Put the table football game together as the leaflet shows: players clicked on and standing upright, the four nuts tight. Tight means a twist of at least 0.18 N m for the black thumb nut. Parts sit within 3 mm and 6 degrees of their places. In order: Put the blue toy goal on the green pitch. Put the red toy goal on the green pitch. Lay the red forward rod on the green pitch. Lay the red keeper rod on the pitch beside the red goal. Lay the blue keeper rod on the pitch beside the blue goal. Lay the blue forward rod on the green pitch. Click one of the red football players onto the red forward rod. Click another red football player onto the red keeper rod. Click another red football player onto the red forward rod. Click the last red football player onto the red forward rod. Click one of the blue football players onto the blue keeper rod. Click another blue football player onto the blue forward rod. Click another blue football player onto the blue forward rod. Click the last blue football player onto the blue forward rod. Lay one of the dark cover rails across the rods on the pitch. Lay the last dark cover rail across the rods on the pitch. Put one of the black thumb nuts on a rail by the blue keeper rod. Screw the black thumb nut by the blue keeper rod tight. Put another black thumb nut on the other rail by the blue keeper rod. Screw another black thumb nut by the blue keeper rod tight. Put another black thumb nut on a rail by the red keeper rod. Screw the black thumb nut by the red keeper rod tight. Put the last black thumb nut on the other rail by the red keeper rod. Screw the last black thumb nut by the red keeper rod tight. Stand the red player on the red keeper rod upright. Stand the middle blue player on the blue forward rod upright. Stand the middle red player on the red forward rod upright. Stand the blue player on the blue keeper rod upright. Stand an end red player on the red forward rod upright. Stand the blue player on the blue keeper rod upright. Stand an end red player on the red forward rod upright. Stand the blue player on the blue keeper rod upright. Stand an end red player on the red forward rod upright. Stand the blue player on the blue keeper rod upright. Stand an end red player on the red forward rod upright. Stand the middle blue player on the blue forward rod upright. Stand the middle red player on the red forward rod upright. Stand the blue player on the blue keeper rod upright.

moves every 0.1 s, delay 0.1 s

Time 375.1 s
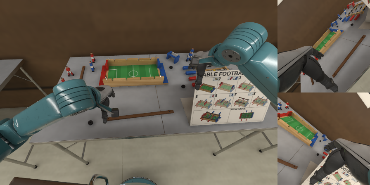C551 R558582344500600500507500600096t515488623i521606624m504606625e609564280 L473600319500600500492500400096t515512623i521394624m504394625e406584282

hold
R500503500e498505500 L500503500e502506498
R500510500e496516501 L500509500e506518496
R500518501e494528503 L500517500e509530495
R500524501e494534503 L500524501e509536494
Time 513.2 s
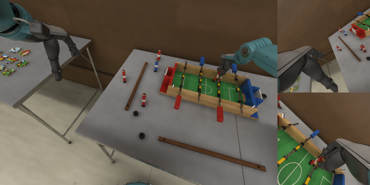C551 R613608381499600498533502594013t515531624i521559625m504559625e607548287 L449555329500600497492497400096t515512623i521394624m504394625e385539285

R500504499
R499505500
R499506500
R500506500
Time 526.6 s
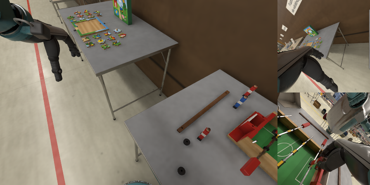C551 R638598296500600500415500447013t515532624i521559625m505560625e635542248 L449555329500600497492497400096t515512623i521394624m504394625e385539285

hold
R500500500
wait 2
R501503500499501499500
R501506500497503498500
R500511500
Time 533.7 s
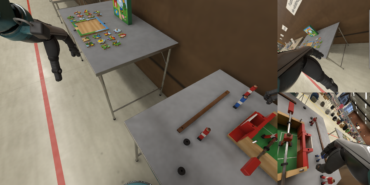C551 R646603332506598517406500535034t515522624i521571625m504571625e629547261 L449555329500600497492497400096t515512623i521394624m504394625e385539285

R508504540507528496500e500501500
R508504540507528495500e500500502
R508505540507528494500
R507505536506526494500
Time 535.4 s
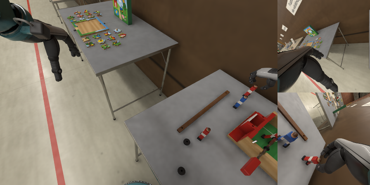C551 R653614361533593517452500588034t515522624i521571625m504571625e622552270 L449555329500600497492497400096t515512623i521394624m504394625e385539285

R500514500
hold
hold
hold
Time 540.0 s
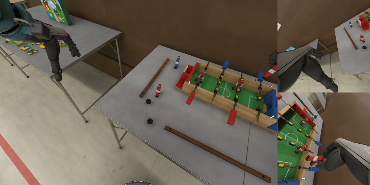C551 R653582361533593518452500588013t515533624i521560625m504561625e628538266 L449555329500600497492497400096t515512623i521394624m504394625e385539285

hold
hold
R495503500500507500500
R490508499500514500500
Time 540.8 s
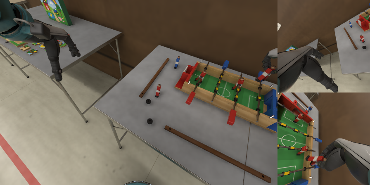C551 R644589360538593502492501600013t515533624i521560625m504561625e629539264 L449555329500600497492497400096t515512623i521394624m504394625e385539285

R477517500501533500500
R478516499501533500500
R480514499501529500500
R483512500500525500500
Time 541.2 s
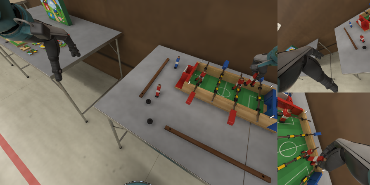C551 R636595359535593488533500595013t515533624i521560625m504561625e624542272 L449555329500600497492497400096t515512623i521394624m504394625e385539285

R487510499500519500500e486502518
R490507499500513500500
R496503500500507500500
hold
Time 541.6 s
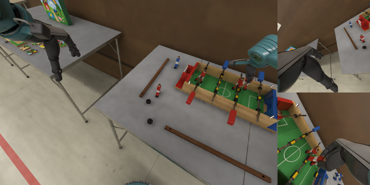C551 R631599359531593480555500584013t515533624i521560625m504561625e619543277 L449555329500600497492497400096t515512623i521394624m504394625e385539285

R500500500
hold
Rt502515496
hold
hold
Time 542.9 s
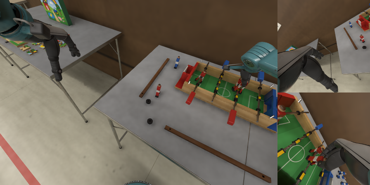C551 R630607358530593479556501583013t515533624i521560625m504561625e618546278 L449555329500600497492497400096t515512623i521394624m504394625e385539285

R501506500501499500500
R501504501
R501503501500500500500
hold
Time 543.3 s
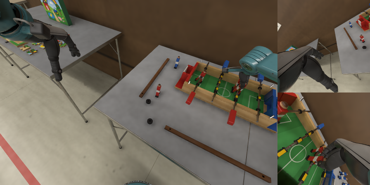C551 R631609359531593480555500584013t515532624i521560625m504561625e618547278 L449555329500600497492497400096t515512623i521394624m504394625e385539285

R501501501
R501501501
hold
R499500500
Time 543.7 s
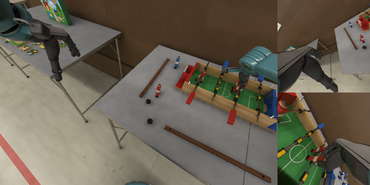C551 R631609359530593480555500583013t515532624i521560625m504561625e617548278 L449555329500600497492497400096t515512623i521394624m504394625e385539285

R499501499
R500502499
R500504499
R500505499
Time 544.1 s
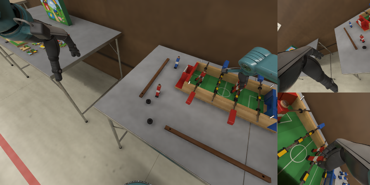C551 R631610359531593480555500583013t515532624i521560625m504561625e617548278 L449555329500600497492497400096t515512623i521394624m504394625e385539285

R500506500
R499506500
R499505499
R500503499
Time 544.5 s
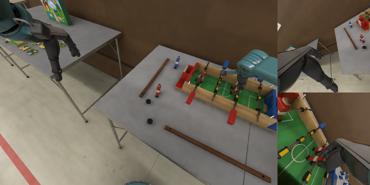C551 R630612359531593480555500584013t515533624i521560625m504561625e617549278 L449555329500600497492497400096t515512623i521394624m504394625e385539285

R500502500
hold
hold
hold
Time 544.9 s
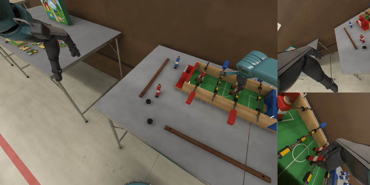C551 R630613358531593480555500583013t515533624i521560625m504561625e617549278 L449555329500600497492497400096t515512623i521394624m504394625e385539285

hold
hold
R500499501
hold
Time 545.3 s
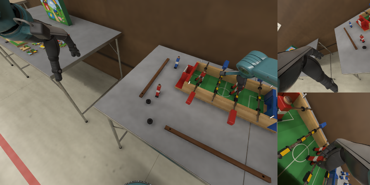C551 R630613359531593480555500583013t515532624i521560625m504561625e617549278 L449555329500600497492497400096t515512623i521394624m504394625e385539285

hold
hold
R499501500t502522492i500486495m500492497
R499503499t502523491i500485494m500492496
R499507499t502525490i499484494m501491496
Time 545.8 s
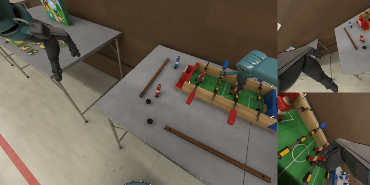C551 R630613359531593480555500583013t515533624i522560625m503560625e617549278 L449555329500600497492497400096t515512623i521394624m504394625e385539285

R500510499m501491496
R500514499
R500517499t503524491
R501517499i499484494
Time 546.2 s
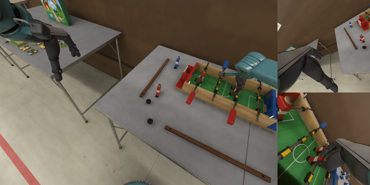C551 R630614360531593481555499583012t513533624i521560625m504560625e616550279 L449555329500600497492497400096t515512623i521394624m504394625e385539285

R501515498
R502509498
R502504498
R502501498
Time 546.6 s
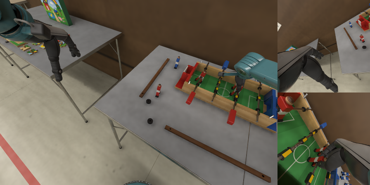C551 R630614359531593480555500583012t513533624i520560625m504560625e616550279 L449555329500600497492497400096t515512623i521394624m504394625e385539285

R501499498
hold
hold
hold
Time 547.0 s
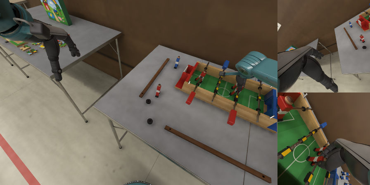C551 R630613358530593480555500584012t514533624i520560625m504560625e617550278 L449555329500600497492497400096t515512623i521394624m504394625e385539285

hold
Rt502519494i500487496m500493498
Rt501506498i500496499m500498499
Rt500499500i500501500m500501500
Rt500499500
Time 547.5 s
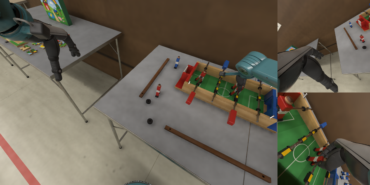C551 R630613358530593480555500583016t514531624i520561626m504562626e617550278 L449555329500600497492497400096t515512623i521394624m504394625e385539285

R500500500t500499500i500502500m500502500
Rt500498500i500502500m500502500
Rt500495500i500506500m500505500
Rt501492500i500508500m500508500
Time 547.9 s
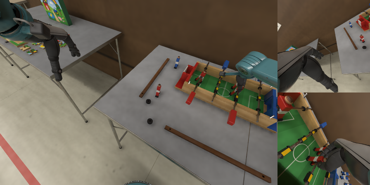C551 R630613358531593480555500583021t514529624i520564626m504565626e617550278 L449555329500600497492497400096t515512623i521394624m504394625e385539285

Ri501507500
hold
hold
Rm500502500
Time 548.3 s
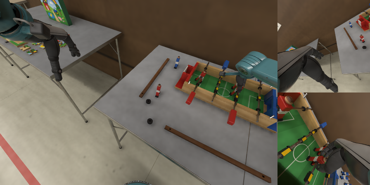C551 R630613359531593480555500583034t515522624i521571626m504570625e617550278 L449555329500600497492497400096t515512623i521394624m504394625e385539285

hold
hold
R501498500
R501487500e503491499
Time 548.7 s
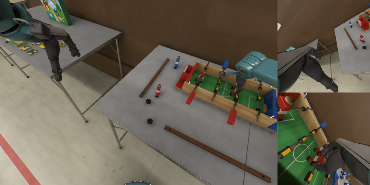C551 R630613358531593480555500584035t515522624i521571626m504572625e617550278 L449555329500600497492497400096t515512623i521394624m504394625e385539285

R498475500500499500500
R485471500501493501500
R471475500501485503500m500499500
R459485500502480504500
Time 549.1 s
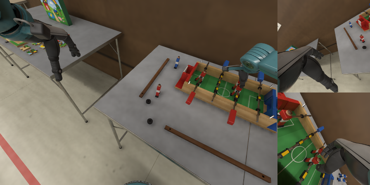C551 R622602359531594486542500591035t515522624i521571626m504572625e620545275 L449555329500600497492497400096t515512623i521394624m504394625e385539285

R454495500502477505500
R452501501501476505500e504498495
R452502501501475505500
R451503501500475505500
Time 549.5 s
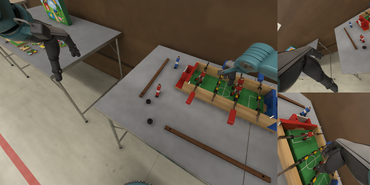C551 R601602359527596498508500600034t515522624i521571626m504571625e622544273 L449555329500600497492497400096t515512623i521394624m504394625e385539285

R452504500500476506500
R452503501499476506500
R452502502499475506500
R451503502499475506500e492500510
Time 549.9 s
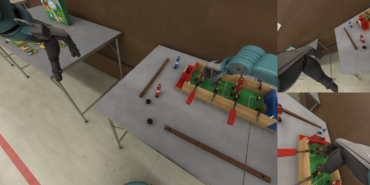C551 R580603360519598506472500596034t515522624i521571626m504571625e621546275 L449555329500600497492497400096t515512623i521394624m504394625e385539285

R452503501498476505500
R453502502498476505500
R453502502498476505500
R452503502497476505500
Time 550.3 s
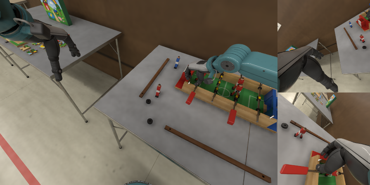C551 R562604361511599508444500583034t515522624i521571626m504571625e615547281 L449555329500600497492497400096t515512623i521394624m504394625e385539285

R452503502496475504500
R453503503496475504500
R454503503497476504500
R458503502497479503500
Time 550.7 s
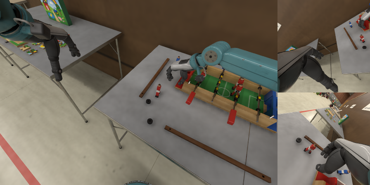C551 R539605361502600504416500554034t515522624i521571626m504571625e603550290 L449555329500600497492497400096t515512623i521394624m504394625e385539285

R464502501497482502500e469503517
R473501501498486501500
R482501501498490501500
R491501500
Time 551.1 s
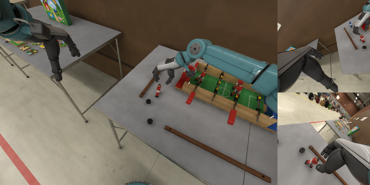C551 R530606362500600501408500539034t515522624i521571626m504571625e591551295 L449555329500600497492497400096t515512623i521394624m504394625e385539285

hold
R500500500
hold
hold
R500513500
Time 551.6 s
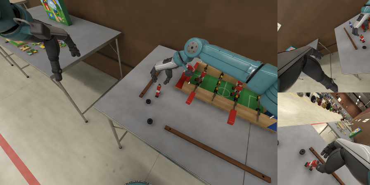C551 R529606362500600500407500538034t515522624i521571626m504571625e591551296 L449555329500600497492497400096t515512623i521394624m504394625e385539285

R500525500
R500528500
R500522500
R500513500
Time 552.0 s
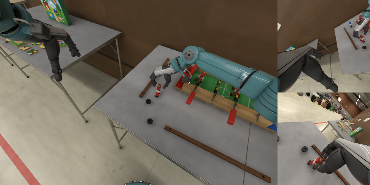C551 R529617361500600500407500538034t515522624i521571626m504571625e588557295 L449555329500600497492497400096t515512623i521394624m504394625e385539285

hold
R500500500
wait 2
Rt500503500i500496500m500497500
Rt500505500i500494500m500495500
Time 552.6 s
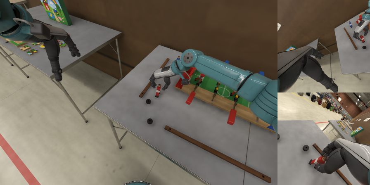C551 R529617362500600500407500538034t515522624i521571626m504571625e588557295 L449555329500600497492497400096t515512623i521394624m504394625e385539285

Rt500505500i500494500m500495500
Rt500504500i500494500m500495500
Rt500504500i500494500m500495500
Rt500504500i500494500m500495500
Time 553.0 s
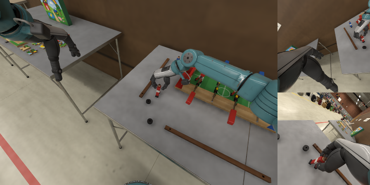C551 R529617362500600500407500538020t515528624i521562626m504564625e588557295 L449555329500600497492497400096t515512623i521394624m504394625e385539285

Rt500504500i500493500m500495500
Rt500499500i500498500m500495500
Rt500502500i500497499m500499500
Rt501509498i500494498m500499499
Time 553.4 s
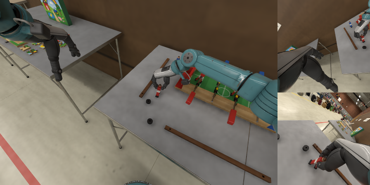C551 R529617362500600500407500538016t515528625i521559626m504559626e588557295 L449555329500600497492497400096t515512623i521394624m504394625e385539285

Rt501515496i499491497m500498498
Rt502518495i499489496m500495498
R500498500
R501487500t502517495i499488496m501494498
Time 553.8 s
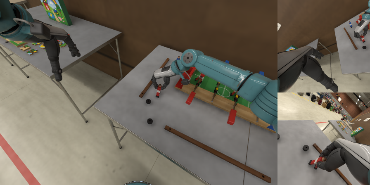C551 R529617362500600500407500538013t515531624i521558626m504560625e588557295 L449555329500600497492497400096t515512623i521394624m504394625e385539285

R504474500500502500500
R513463498500507500500e523477497
R524459496500513500500
R535466494500518500500
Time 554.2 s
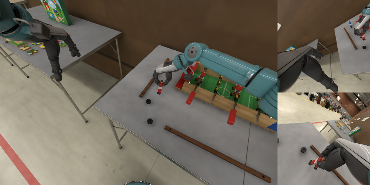C551 R533605361500600501410500544013t515531625i521558626m504559625e597549293 L449555329500600497492497400096t515512623i521394624m504394625e385539285

R542478493499522500500
R546487492499525500500
R547492492500526500500
R547494492500526500500
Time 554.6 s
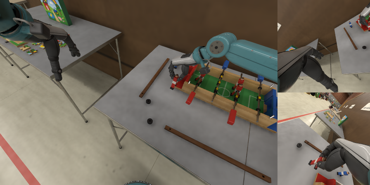C551 R551596358500600500430500571013t515531625i521558626m504559625e613544283 L449555329500600497492497400096t515512623i521394624m504394625e385539285

R547495492499525500500
R547495492499525500500e523491475
R547494493500526500500e520491476
R547494493500526500500e517492478
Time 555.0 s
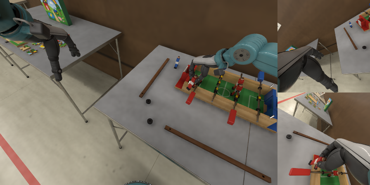C551 R573594355500600500465500594013t515531625i521558626m504559625e623541272 L449555329500600497492497400096t515512623i521394624m504394625e385539285

R547495492499526500500e515496478
R547495492499526500500e513497480
R547495492500525500500e511495482
R547495493500525499500e509496484
